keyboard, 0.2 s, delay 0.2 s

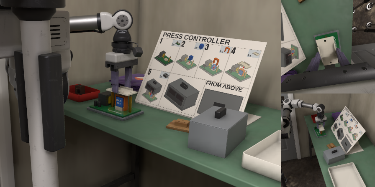R -53 299 1136, 1 100 1, -62 1 -78, 51. Base. Camera 394, 1 27 96, 100 -4 0

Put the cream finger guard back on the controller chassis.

> f3 x10
